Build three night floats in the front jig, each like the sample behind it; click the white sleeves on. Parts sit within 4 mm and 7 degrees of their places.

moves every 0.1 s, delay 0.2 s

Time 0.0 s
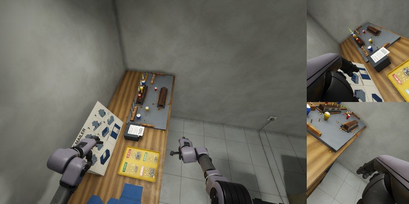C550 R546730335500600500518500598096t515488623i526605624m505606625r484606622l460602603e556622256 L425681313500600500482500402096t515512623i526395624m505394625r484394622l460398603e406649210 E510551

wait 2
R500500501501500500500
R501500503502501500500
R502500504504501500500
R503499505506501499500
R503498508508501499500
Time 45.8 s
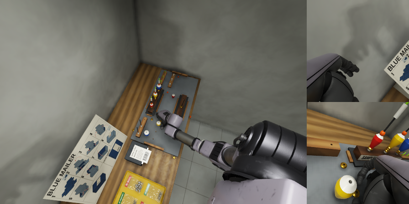C561 R513743344494600495455502589013t515527608i523566610m505543574r489540566l473538559e570654270 L390649204500600500581500442096t515512623i526395624m505394625r484394622l460398603e459646144 E446560

hold
Rt501502500i500499500
Rt500506500i499496500
hold
Rt500504500i500496500
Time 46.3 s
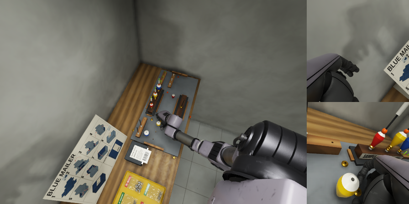C561 R513744344494600495455502589012t515528608i523566609m505543574r489540566l473538559e569654270 L390649204500600500581500442096t515512623i526395624m505394625r484394622l460398603e459646144 E446560

Ri499496500
Ri499496500
Rt500501500i499496500
Rt500499500i500499500
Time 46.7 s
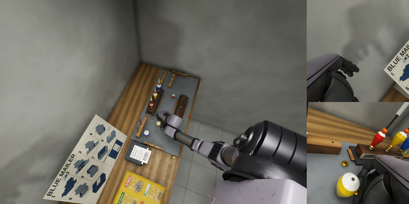C561 R513744344494600495455502589005t515532608i522560609m505543574r489540566l473538559e569654270 L390649204500600500581500441096t515512623i526395624m505394625r484394622l460398603e459646144 E446560

Rm500500498r500500498l500500498
Rt501502499i500498499m500500497
Rm500500497r500500497l500500497
Rm500500497r500501498
hold
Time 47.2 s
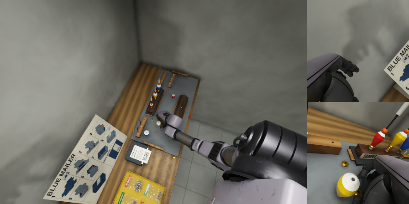C561 R513744344494600495455502589004t515532608i522559609m505543572r489540564l473538558e569654270 L390649204500600500581500441096t515512623i526395624m505394625r484394622l460398603e459646144 E446560

R500499500
R500495500
R500489501
R500481502
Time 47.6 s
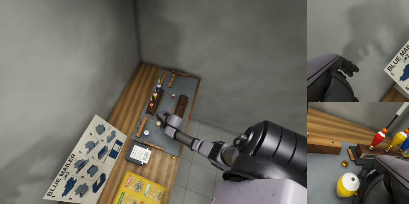C561 R513744344494600495455502589004t516532608i522559609m505543570r489541562l473538556e569654270 L390649204500600500581500441096t515512623i526395624m505394625r484394622l460398603e459646144 E446560

R500473503500499500500
R499464507500497500500
R498456512500496500500
R498455521500495500500
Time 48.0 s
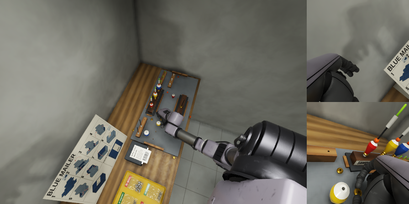C561 R513734345494600495454502589004t516532608i522559609m505543570r489541562l473538556e574653269 L390649204500600500581500441096t515512623i526395624m505394625r484394622l460398603e459646144 E446560

R499459527499494500500
R501463534499492500500
R505468538500491500500
R511474542500490500500
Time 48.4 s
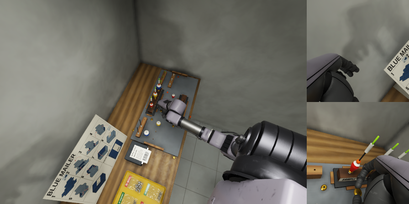C561 R512716355494600494447502585004t516532608i522559609m505543570r489541562l473538556e582649277 L390649204500600500581500441096t515512623i526395624m505394625r484394622l460398603e459646144 E446560

R518480541500490500500
R529485537500490500500
R538490529500490500500
R545495516500489500500
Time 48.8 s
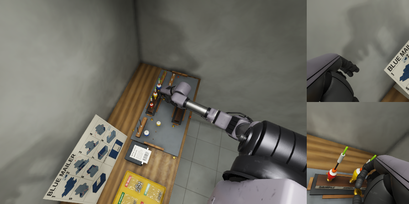C561 R518706372495600494435502576004t516532608i522559609m505543570r489541562l473538556e588640295 L390649204500600500581500441096t515512623i526395624m505394625r484394622l460398603e459646144 E446560

R548497506500489500500
R549499495500489500500t499502500r500500499l500501499
R546499489500490500500
R537500487499492500500
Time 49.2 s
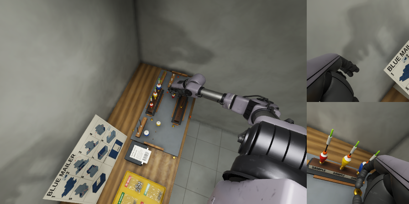C561 R538703377497600493423502564004t516532608i522559609m505543570r489541562l473538556e602624306 L390649204500600500581500441096t515512623i526395624m505394625r484394622l460398603e459646144 E446560

R525500489499494500500
R514500493
hold
hold
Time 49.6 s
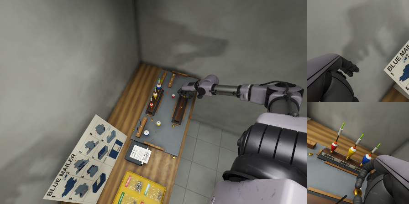C561 R552703373498600493417502555004t514532608i522559609m505543570r489541561l473539555e613605312 L390649204500600500581500441096t515512623i526395624m505394625r484394622l460398603e459646144 E446560

hold
R498501494
R497502489
R497503489
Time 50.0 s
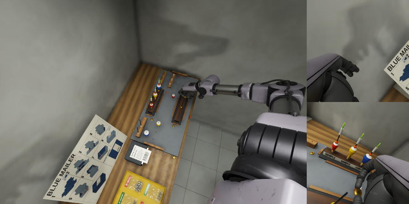C561 R552703372498600493417502555004t514532608i522559609m505543570r489541561l473539555e613605311 L390649204500600500581500441096t515512623i526395624m505394625r484394622l460398603e459646144 E446560

R498503493
R499503496500499501500
R499504499
R500506501500500500500
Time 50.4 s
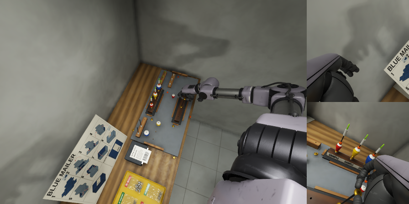C561 R551705368497600493416502555004t514532608i522559609m505543570r489541561l473539555e614606310 L390649204500600500581500441096t515512623i526395624m505394625r484394622l460398603e459646144 E446560

R500509500
R500512501496500502500
R500513502492500505500
R500514504490500506500
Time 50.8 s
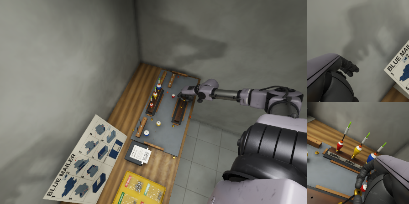C561 R551708368497600492416502555004t514532608i522559609m505543570r489541561l473539555e613610308 L390649204500600500581500441096t515512623i526395624m505394625r484394622l460398603e459646144 E446560

R499516503490500507500
R498516501492500506500
R499517501495500503500
R500525501
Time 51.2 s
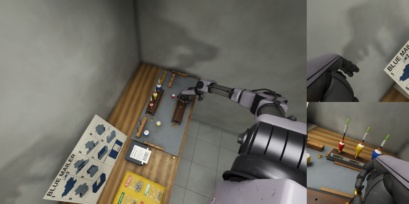C561 R550714369487597478416501554004t514532608i522559609m505543570r489541561l473539555e606617309 L390649204500600500581500442096t515512623i526395624m505394625r484394622l460398603e459646144 E446560

R500533501
R500533500
R500527500t502502499
R500515500
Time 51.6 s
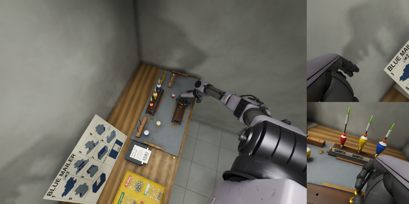C561 R550726369485596475416502554004t514532608i522559609m505543570r489541561l473539555e595627309 L390649204500600500581500442096t515512623i526395624m505394625r484394622l460398603e459646144 E446560

R500505500
hold
hold
hold
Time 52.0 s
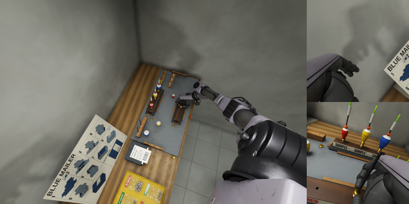C561 R550731369486596475416502554004t516533608i522559609m505543570r489541561l473539555e586632310 L390649204500600500581500442096t515512623i526395624m505394625r484394622l460398603e459646144 E446560

Rt500501500
Rt500501500i500499500
Rt500499500i500501500
hold
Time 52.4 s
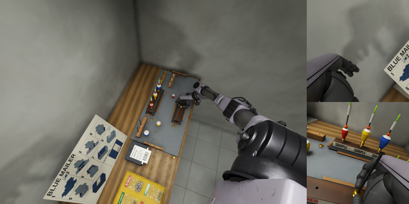C561 R550731369486596475416502554004t516532608i522559609m505543570r489541561l473539555e586632310 L390649204500600500581500442096t515512623i526395624m505394625r484394622l460398603e459646144 E446560

Rt500498500i500502500
hold
Rt500496500i500505500m500500502r500500502l500500501
Rt500497500m500500503r500499503l500499503
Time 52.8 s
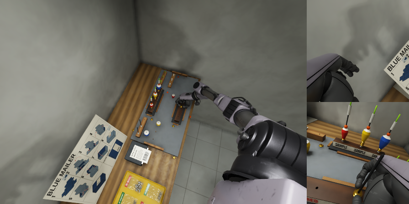C561 R550731369486596475416502554006t516531608i522560609m505543570r489541561l473539555e586632310 L390649204500600500581500441096t515512623i526395624m505394625r484394622l460398603e459646144 E446560

Rm500500504r500499504
Rl500499503
R500497502t500499500i500501500
R500491508501500500500i500501500
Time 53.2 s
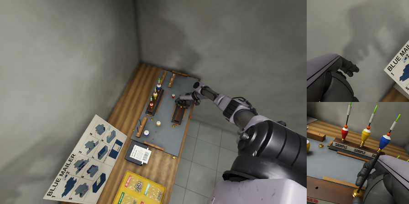C561 R550731369486596475416502554011t516528608i523565609m505543573r489540565l473538558e586632310 L390649204500600500581500441096t515512623i526395624m505394625r484394622l460398603e459646144 E446560

R499483515503501499500t500499500
R496476522506501498500
R493472525508500498500
R488468527510499499500r500500501
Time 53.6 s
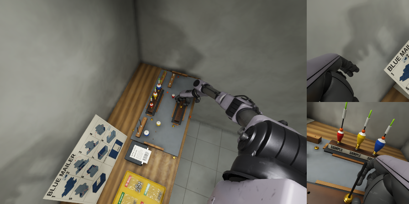C561 R550726374487597478417501555012t516527608i523566609m505543574r489540565l473537559e588630310 L390649204500600500581500441096t515512623i526395624m505394625r484394622l460398603e459646144 E446560

R483466523511498499500
R476470512512495500500
R473478498513492501500
R472488481512490501500
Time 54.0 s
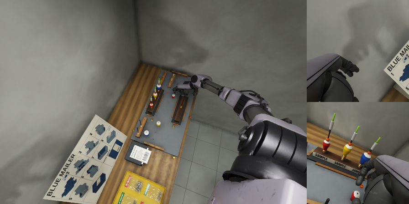C561 R542711385490599495414494551013t515527608i523566609m505543574r489540566l473537559e596624312 L390649204500600500581500441096t515512623i526395624m505394625r484394622l460398603e459646144 E446560

R474498468509488501500
R478507459507488501500
R483511456505489501500
R487514454504490501500
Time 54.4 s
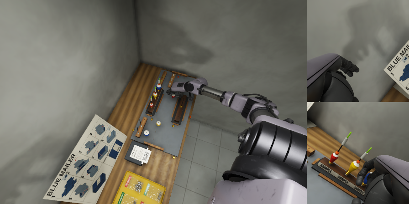C561 R532708376489599506408487537013t515527608i523566609m505543574r489540566l473537559e600624308 L390649204500600500581500442096t515512623i526395624m505394625r484394622l460398603e459646144 E446560

R490514455503491501500
R493515455502492500500
R494515455502493500500
R495514454502494500500
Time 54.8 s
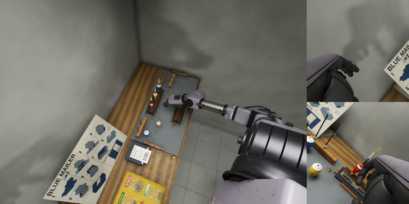C561 R527714357487599511404484523013t515527608i523566609m505543574r489540566l473537559e604629297 L390649204500600500581500441096t515512623i526395624m505394625r484394622l460398603e459646144 E446560

R496514453502494500500
R498514453502495500500
R499514454502496499500
R500514454502497498500
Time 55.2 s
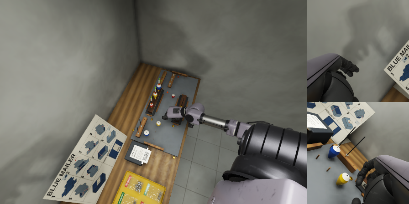C561 R525721334486598513402484513013t515527608i523566609m505543574r489540566l473537559e607635279 L390649204500600500581500442096t515512623i526395624m505394625r484394622l460398603e459646144 E446560

R501514455501498498500
R503514454500500497500
R504514455499502497500
R506516454498504496500
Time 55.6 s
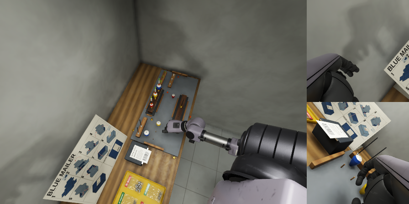C561 R526726317488598515401487509013t515527608i523566609m505543574r489540566l473537559e606639265 L390649204500600500581500442096t515512623i526395624m505394625r484394622l460398603e459646144 E446560

R508518457496506496500
R510519458494507496500
R511519461493508496500
R512519467493509497500
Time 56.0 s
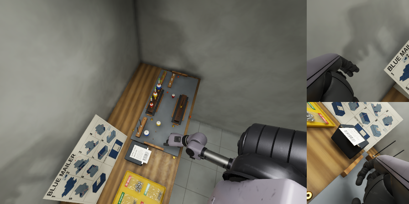C561 R529733298495599511402493517013t515527608i523566609m505543574r489540566l473537559e603640246 L390649204500600500581500442096t515512623i526395624m505394625r484394622l460398603e459646144 E446560

R511518473494508498500
R509515482495506499500
R506511490497504499500
R503506496
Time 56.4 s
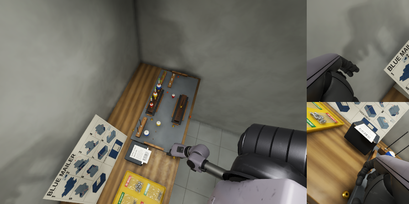C561 R534741284499600502404499529013t515527608i523566609m505543574r489540566l473537559e599640234 L390649204500600500581500442096t515512623i526395624m505394625r484394622l460398603e459646144 E446560

hold
hold
R496504502
R493509503
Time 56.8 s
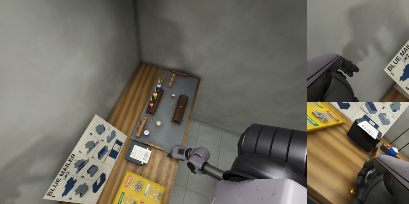C561 R535743282500600501405500531013t515527608i523566609m505543574r489540566l473537559e598640233 L390649204500600500581500441096t515512623i526395624m505394625r484394622l460398603e459646144 E446560

R494512502
R498511501
R500507500
hold
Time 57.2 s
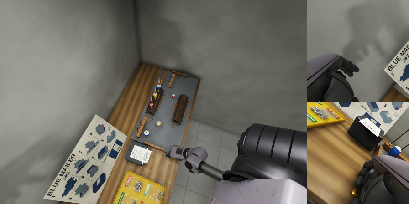C561 R533748283500600501405500531013t516527608i523566609m505543574r489540566l473537559e595643235 L390649204500600500581500441096t515512623i526395624m505394625r484394622l460398603e459646144 E446560

Rm500500501
Rt500502500i500499500
Rt500505500i500495500
hold
Ri500495500
Ri500495500
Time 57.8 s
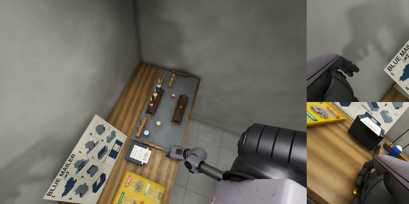C561 R533748283500600501405499531009t516529608i522563609m505543574r489540566l473537559e595643235 L390649204500600500581500441096t515512623i526395624m505394625r484394622l460398603e459646144 E446560

Rt500502500i500495500
Rt499502500i499495500
Rt500500499i500499499r500500499
Rm500500498r500500498l500500498
